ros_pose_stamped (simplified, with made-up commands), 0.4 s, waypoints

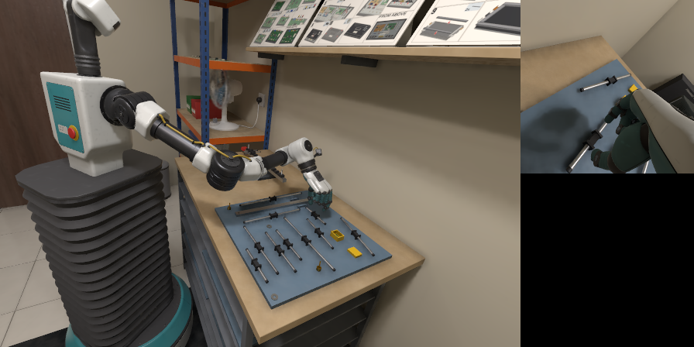R 334 -721 67, 0 0 -100, -31 -95 0, 27, tips 15 18 125, 15 76 126, 7 43 74, -10 40 66, -21 38 59. Base. Camera -477 -846 542, 82 38 -42, 46 -89 9
pose: {position: {x: 0.3337, y: -0.7213, z: 0.0665}, orientation: {x: 0.988, y: -0.155, z: 0.002, w: 0.000}}
gripper: {position: 0.0269}
thumb: {thumb_x: 0.0150, thumb_y: 0.0177, thumb_z: 0.1246}
index: {index_x: 0.0153, index_y: 0.0760, index_z: 0.1256}
middle: {middle_x: 0.0065, middle_y: 0.0432, middle_z: 0.0739}
ring: {ring_x: -0.0098, ring_y: 0.0404, ring_z: 0.0659}
little: {little_x: -0.0208, little_y: 0.0385, little_z: 0.0592}
base: {forward: 0.0000, left: 0.0000, turn_left: 0.000}

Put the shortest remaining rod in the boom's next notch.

pose: {position: {x: 0.3324, y: -0.7225, z: 0.0367}, orientation: {x: 0.987, y: -0.159, z: 0.001, w: 0.001}}
gripper: {position: 0.0266}
thumb: {thumb_x: 0.0149, thumb_y: 0.0179, thumb_z: 0.1246}
index: {index_x: 0.0153, index_y: 0.0759, index_z: 0.1256}
middle: {middle_x: 0.0065, middle_y: 0.0436, middle_z: 0.0737}
ring: {ring_x: -0.0099, ring_y: 0.0403, ring_z: 0.0660}
little: {little_x: -0.0205, little_y: 0.0385, little_z: 0.0592}
base: {forward: 0.0001, left: 0.0001, turn_left: 0.000}
